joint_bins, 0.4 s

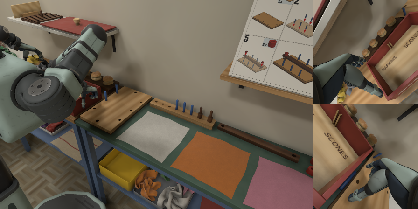R joints 109 -16 59 108 68 27 29, 405 69 68, 1 0 -100, 100 9 1, 60, tips 12 -11 103, 13 86 105, 5 37 63, -8 34 55. L joints 147 9 -67 131 -57 1 -45, 361 423 208, 0 0 -100, -100 0 0, 81, tips 13 10 103, 18 -89 104, 3 -89 105, -11 -90 102. Torso joints 720. Base. Camera -165 -699 694, 69 44 -58, 55 -84 2

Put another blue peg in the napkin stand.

125 122 128 121 133 125 139 190 128 128 128 128 128 128 128 128 128 128 128 128 128 128 128 128 128 128 128 255 128 128 128 128 128 128 128 128 128 128 128 128 128 128 128 128
